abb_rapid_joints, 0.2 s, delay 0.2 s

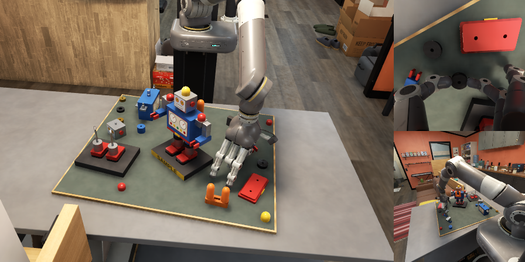R joints -28 58 -20 73 3 62 23, 706 182 37, -1 -2 -100, 82 -57 1, 29, tips 0 -28 158, 30 105 171, 0 25 160, -30 105 171. Torso joints 788. Base. Camera 1499 43 752, -80 -1 -60, -4 100 5
MoveAbsJ [-27.8,58.3,-19.7,72.9,3.4,61.7,22.9], vmax, fine, tool0;
g_MoveTo 29.2;
Set_thumb [0.0,-27.5,157.8];
Set_index [30.3,104.6,171.1];
Set_middle [0.0,24.9,159.8];
Set_ring [-30.3,105.5,171.2];
Set_torso [787.8];
Set_base [0.0,0.0,0.0];

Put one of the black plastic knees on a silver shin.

MoveAbsJ [-26.1,55.8,-22.0,62.0,-4.8,79.8,19.0], vmax, fine, tool0;
g_MoveTo 14.6;
Set_thumb [0.0,-24.3,156.2];
Set_index [30.3,94.5,176.4];
Set_middle [0.0,18.1,157.0];
Set_ring [-30.3,98.5,175.2];
